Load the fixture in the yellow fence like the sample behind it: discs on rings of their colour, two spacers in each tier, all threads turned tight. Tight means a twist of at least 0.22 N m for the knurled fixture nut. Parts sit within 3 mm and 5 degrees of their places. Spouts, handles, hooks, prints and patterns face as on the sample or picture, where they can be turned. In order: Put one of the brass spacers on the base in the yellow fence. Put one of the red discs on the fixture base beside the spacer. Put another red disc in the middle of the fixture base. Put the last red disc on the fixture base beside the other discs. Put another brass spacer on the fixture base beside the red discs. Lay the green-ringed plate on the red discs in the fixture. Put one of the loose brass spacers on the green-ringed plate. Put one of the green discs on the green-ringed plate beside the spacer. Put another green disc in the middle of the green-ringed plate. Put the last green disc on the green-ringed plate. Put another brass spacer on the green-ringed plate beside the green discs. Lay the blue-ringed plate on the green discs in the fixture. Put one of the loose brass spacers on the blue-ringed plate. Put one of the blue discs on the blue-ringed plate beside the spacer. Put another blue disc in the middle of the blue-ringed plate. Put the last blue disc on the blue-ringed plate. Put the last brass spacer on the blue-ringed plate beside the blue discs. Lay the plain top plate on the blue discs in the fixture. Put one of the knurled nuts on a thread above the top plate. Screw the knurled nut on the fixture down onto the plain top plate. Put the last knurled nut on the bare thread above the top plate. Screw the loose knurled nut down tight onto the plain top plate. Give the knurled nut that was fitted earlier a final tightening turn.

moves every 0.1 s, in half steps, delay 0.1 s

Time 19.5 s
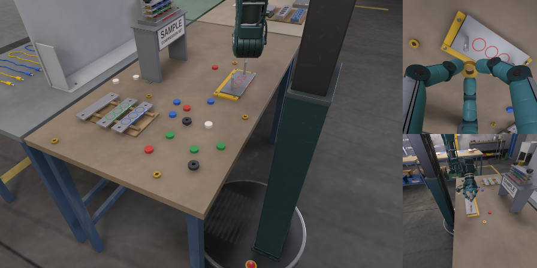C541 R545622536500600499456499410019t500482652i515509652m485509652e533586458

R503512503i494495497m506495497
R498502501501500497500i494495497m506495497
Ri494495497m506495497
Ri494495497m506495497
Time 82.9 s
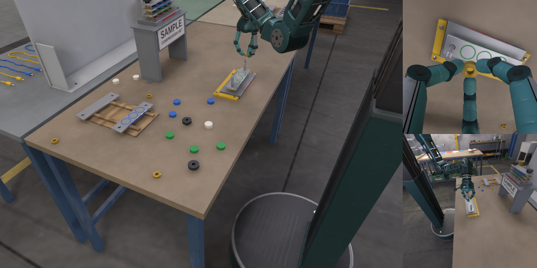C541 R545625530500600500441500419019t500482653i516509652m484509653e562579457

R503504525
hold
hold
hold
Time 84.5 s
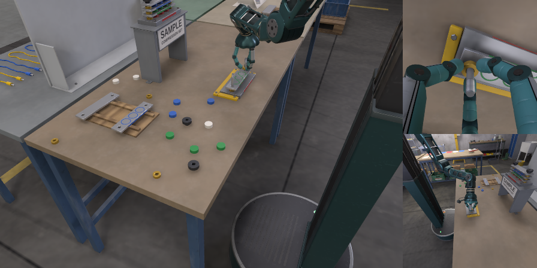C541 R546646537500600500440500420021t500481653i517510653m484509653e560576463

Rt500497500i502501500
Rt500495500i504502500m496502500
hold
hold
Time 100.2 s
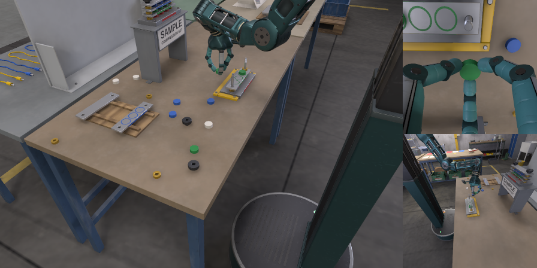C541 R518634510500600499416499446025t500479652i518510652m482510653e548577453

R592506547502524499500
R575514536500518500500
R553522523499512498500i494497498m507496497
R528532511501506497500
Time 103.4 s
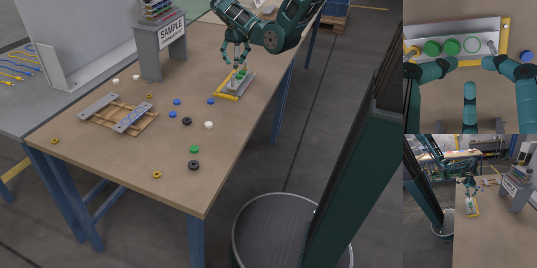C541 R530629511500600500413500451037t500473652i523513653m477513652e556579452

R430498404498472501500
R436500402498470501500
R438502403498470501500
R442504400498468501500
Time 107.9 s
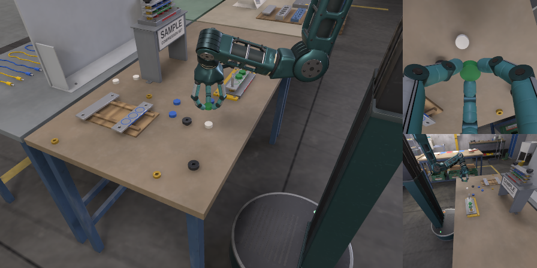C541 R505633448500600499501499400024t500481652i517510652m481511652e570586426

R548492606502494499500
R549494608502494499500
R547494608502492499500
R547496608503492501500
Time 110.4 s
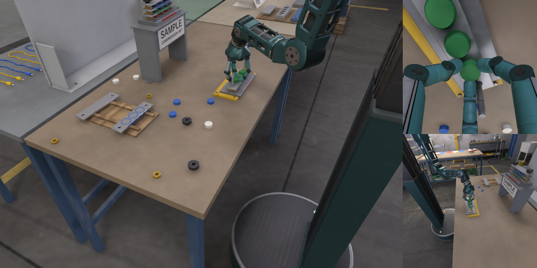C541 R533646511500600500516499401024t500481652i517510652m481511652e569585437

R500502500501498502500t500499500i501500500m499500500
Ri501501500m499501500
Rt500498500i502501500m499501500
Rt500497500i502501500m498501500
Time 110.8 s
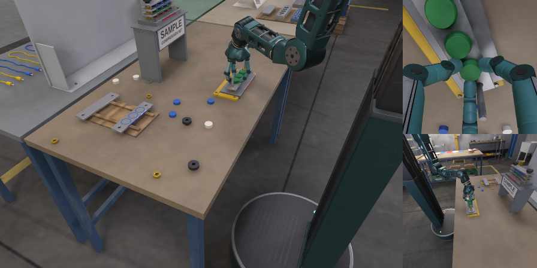C541 R533647511500600500517500401027t500480652i519511652m480512653e570585437

Rt500497500i502501500m498501500
Rt500497500i502501500
R500496500
R500480500
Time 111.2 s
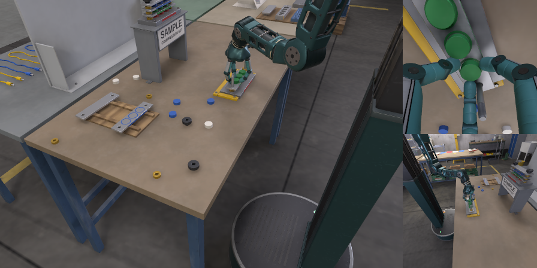C541 R533647511500600500517500401032t500476652i521512652m478513653e570585437

R500460500t500499500
R500442500
R497434497499502498500m501499499
R483444489499508498500t500503499i495497498m505497498
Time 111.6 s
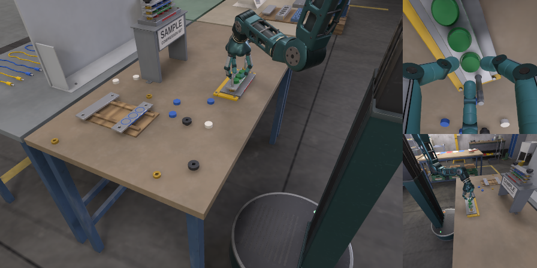C541 R533639511500600500517500401034t500475652i521512652m478513653e570585437

R464464477500514500500t500501500i499500500m501499500
R441484462500524500500t500502500i497498499m503498499
R422492450500532500500t500499501i502501501m498501501
R413498443500536500500
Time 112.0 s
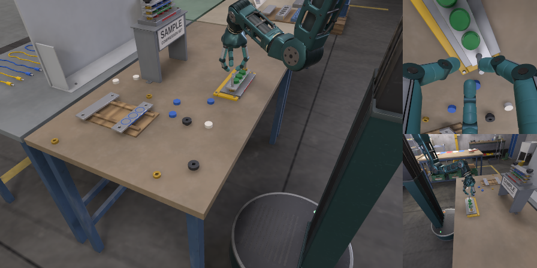C541 R527631507500600500507500400030t500476652i519511652m480512652e567585438

R410504442500538500500
R408508442498538501500
R408510442498538501500
R410512442498538501500
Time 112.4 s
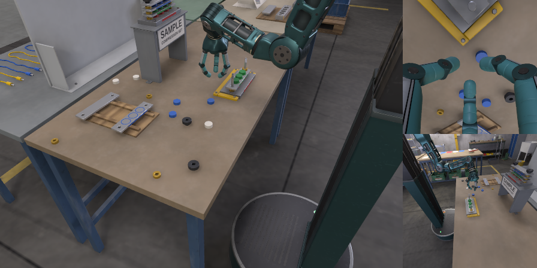C541 R508632495500600500481501402032t500476652i521512652m479512652e558583439

R412516441500538500500
R416522446500536500500
R428530454500530500500
R450538469498520501500
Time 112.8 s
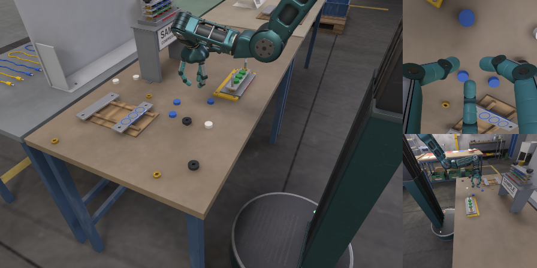C541 R490635483501600501456501410032t500476653i521512652m479512652e542578440

R477546483498512501500
R493548494
R499544498
R500526500
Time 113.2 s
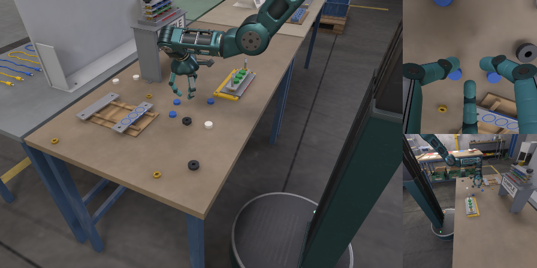C541 R484644479501600500447501415032t500476653i521512652m479512653e534574441

hold
hold
R501500502
hold
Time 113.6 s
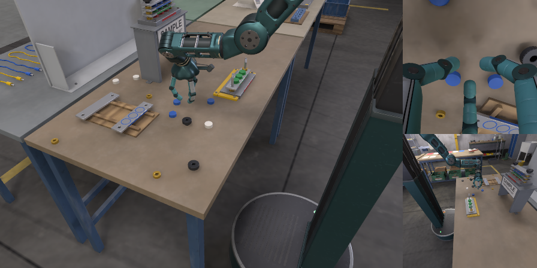C541 R483647479501600500447500415032t500476653i521512652m479512653e534573441

B501500500
R500500500 B508500500
B522500500
B538500499
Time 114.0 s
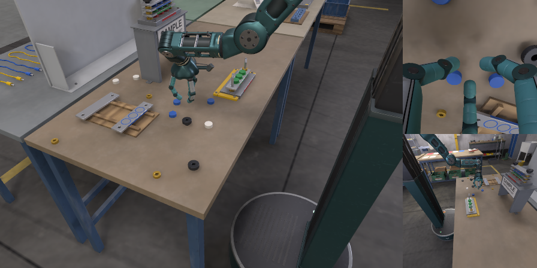C541 R482647480500600500447500415032t500476653i521512652m479512653e533573442

B550500499
B558500499
B562500500
B561500500
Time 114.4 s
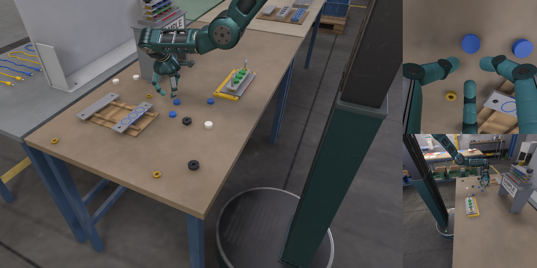C541 R463647490500600500447500415032t500476653i521512652m479512653e516573450

B554500500
B543500499
R504498499501500502500 B529500499
B513500500
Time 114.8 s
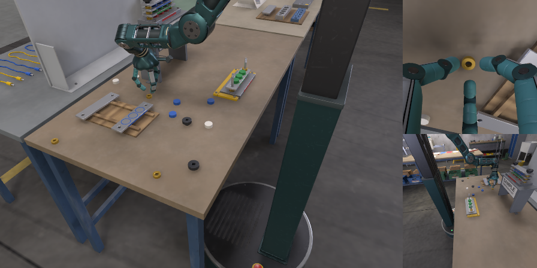C541 R444648499501600500447500415032t500476653i521512652m479512653e496573461

hold
R507494495
hold
hold
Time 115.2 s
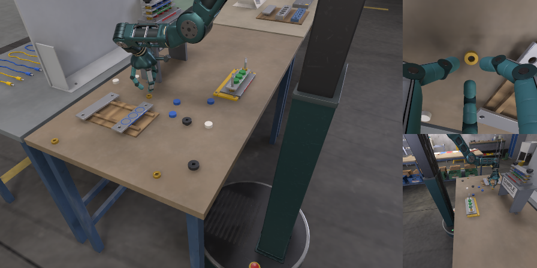C541 R443647499500600500447500415032t500476653i521512652m479512653e493573462

hold
R494514502
R498524501
R501534497
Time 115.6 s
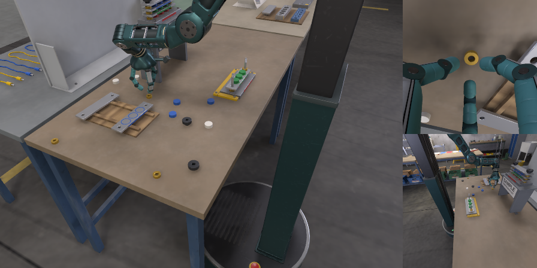C541 R442649500500600500447500415032t500476653i521512652m479512653e493573462

R501540497t500503500i498499500m503499500
R499534498t500505500i496498500m504497500
R498524501t500505500
R498512501t500505500i496498500m505497500
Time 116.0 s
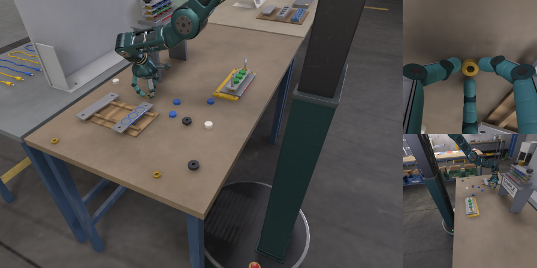C541 R443656499500600500447500415026t500479653i519511652m481511653e490571463

Rt500505500i496498500m505497500
Rt500505500i496498500
R502504499t500502499i498499499m502499499
Rt500505497i494496496m506496496
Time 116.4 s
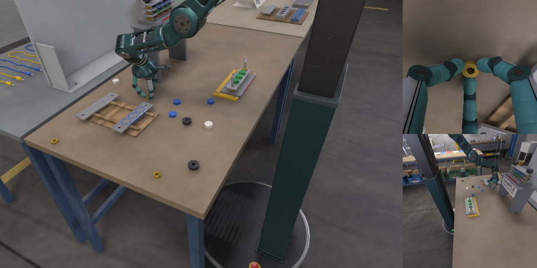C541 R442656499500600500447500415020t500482653i517510653m484509653e489570464

R502504499i492496496m508496496
R502496499
R502486499t500505498i493496497
R500480500
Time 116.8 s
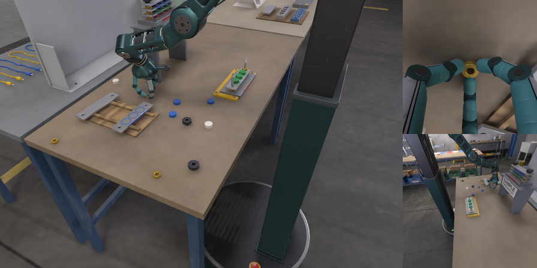C541 R443656499500600500447500415019t500482652i516509652m485509652e489570463

R500482500
R502488499
hold
hold
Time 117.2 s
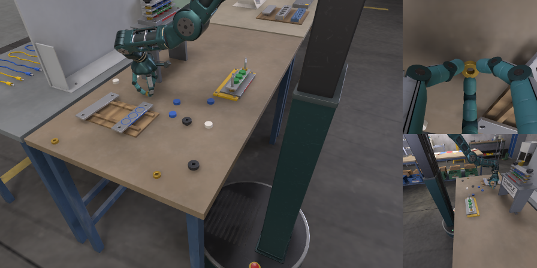C541 R443653499500600500447500415019t500482652i516509652m485509652e491572463

hold
R498496501
R498484501e496480501
R500470500e496466501
R500466500e498462501
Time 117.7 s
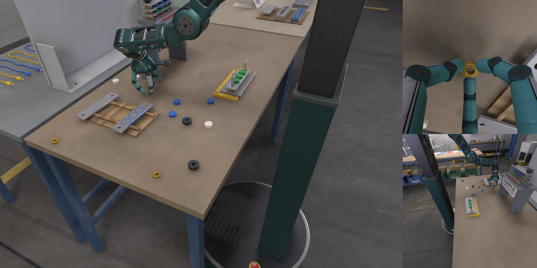C541 R442651499500600500447500415019t500482652i516509652m485509652e491571463

R502478499e500476500
Re500492500
hold
hold
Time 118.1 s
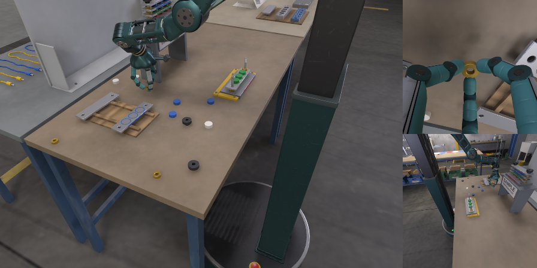C541 R443647499500600500447500415019t500482652i516509652m485509652e491565463

hold
hold
R513484501500504500500
R530468501500508500500
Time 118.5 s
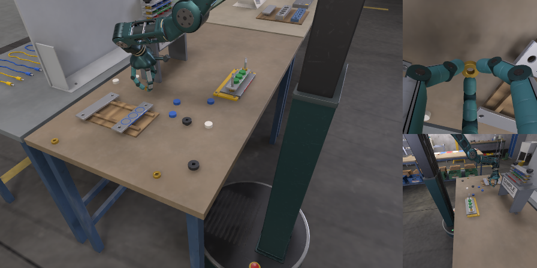C541 R443647499500600500447500415019t500482652i516509652m485509652e491566463

R561458503500514500500
R586456502499518498500
R603460502499522498500
R608464504500526500500
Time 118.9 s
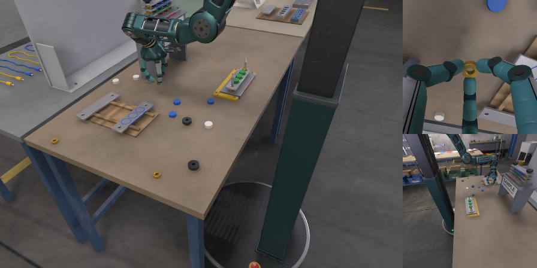C541 R456638500500600500438500422019t500482652i516509652m485509652e503573460

R611468506500528500500
R611470506499526498500
R610472504499526498500
R610476504499526498500
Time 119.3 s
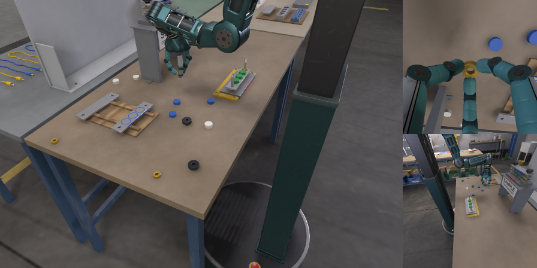C541 R479632501500600500424500435019t500482652i516509652m485509652e520578455

R613478505499526498500
R613478505501526497500
R611480506502526499500
R611482506502526499500
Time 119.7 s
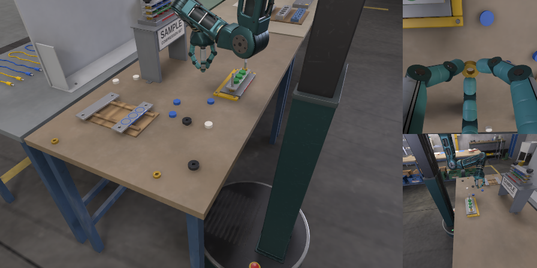C541 R502627502500600500413500450019t500482652i516509652m485509652e532580449

R608486504499526498500
R604490504499526498500
R582500503499520498500
R555506503501512497500
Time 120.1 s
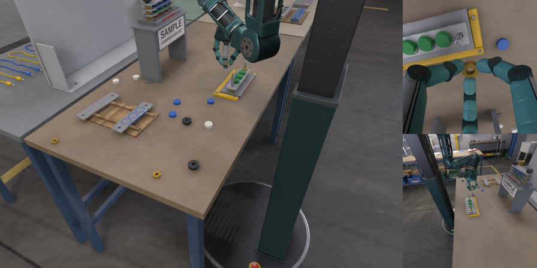C541 R524624503499600500406499467019t500482652i516509652m485509652e539580441

R527506503501506497500
hold
hold
hold
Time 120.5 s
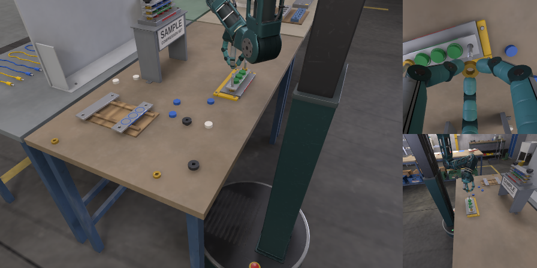C541 R529625503500600500404500470019t500483652i516509652m485509652e539580439

R498520501
R498538501
R500540500
R500532500
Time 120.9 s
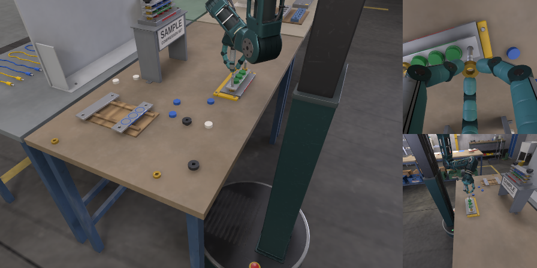C541 R529630503500600500404500470019t500483652i516509652m485509652e539580439

R500528500
R498532501
R500546500
R500560500t500504499i496496498m505497498
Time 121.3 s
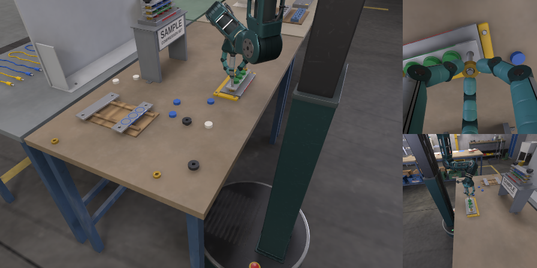C541 R529637503500600500404500470019t500482652i516509652m485509652e540580438

R500556500t500501499i498499499m502499499
R500538500t500499500i501500500m499500500
R500518500t500499500i501501500m499501500
R500506500t500498500i502501500m498501500
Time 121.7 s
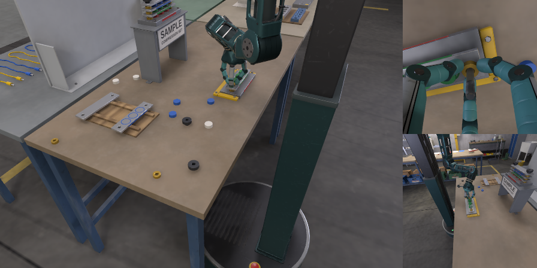C541 R529647503500600500404500470022t500481653i517510652m484509653e539580439

Rt500498500i502501500m498501500
Rt500495500i504502500m495503500
Ri503502500
Ri502501500
R502500499
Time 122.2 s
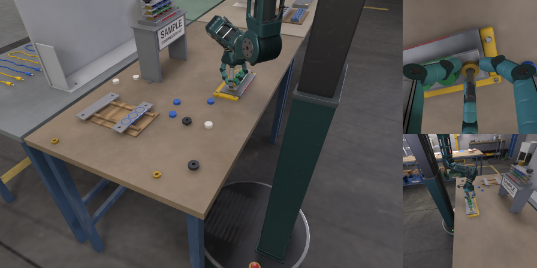C541 R529647503500600500404500470030t500477653i521512652m480511652e539580439

hold
hold
hold
R499478498
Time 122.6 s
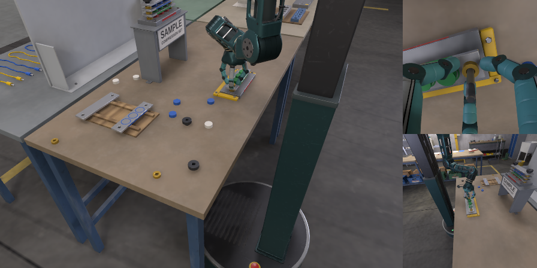C541 R529647503500600500404500470032t500476653i521512652m479512653e539580439

R499454498
R500434500
R498428501500498500500
R480446499500490500500
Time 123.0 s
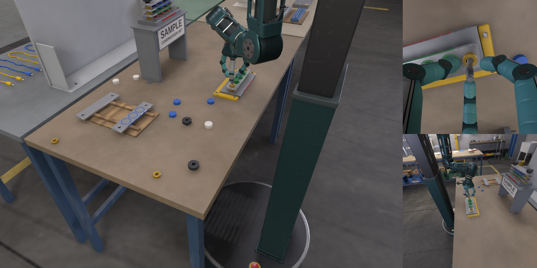C541 R529637503500600500405500470032t500476653i521512652m479512653e540580438

R457472499500480500500t500497500i502501500m498501500
R435490497498470501500t500492500i507504500m493504500
R419496496498462501500t500487500i512507500m489507500
R411502490500460500500t500484500i515509500m485508500
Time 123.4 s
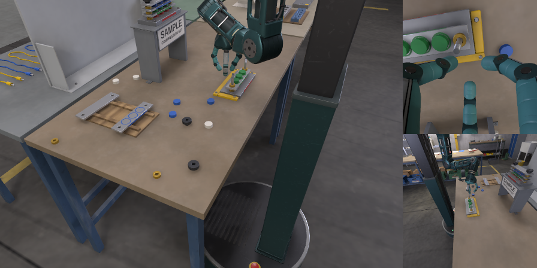C541 R519631502500600500410500456041t500471653i525514652m475514653e540580439

R408504487500458500500t500483500i515509500m485509500
R406506482500458500500
R405506480499460503500
R401508475499460503500
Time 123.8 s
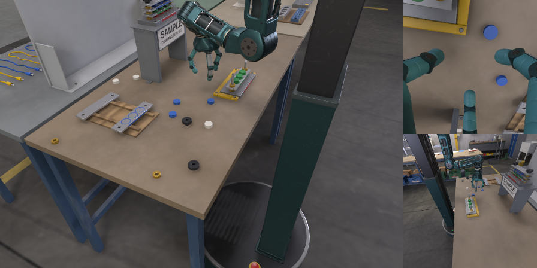C541 R500632499501600500428501431077t500453653i540523653m460523653e538580444

R397508470499460503500
R392510463498460501500
R391510459498460501500
R393512454501462502500
